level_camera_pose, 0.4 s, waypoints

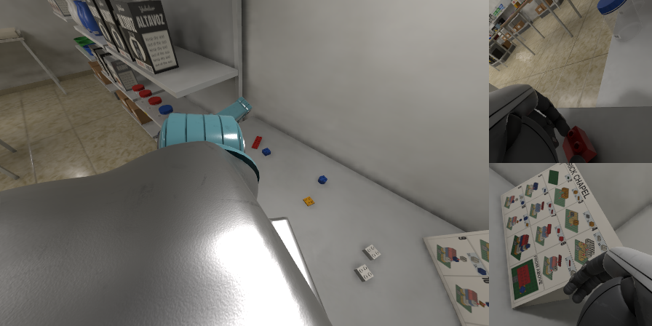R 449 346 -289, 0 100 0, 88 0 48, 51, tips 15 14 124, 21 80 125, 4 79 125. L -115 571 669, 0 100 0, 100 0 3, 16, tips 17 -24 107, 17 -67 108, 6 -43 70. Base. Head 78 49. Camera 583, 0 75 66, 100 0 0
R612587178500600500588500548051t500500500i500500500m500500500 L471643417500600500600500503016t500500500i500500500m500500500 B500500500 E500500

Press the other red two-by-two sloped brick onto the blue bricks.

Rt500499500 L471627417500600500600500501001t500493498i501509497m500500496
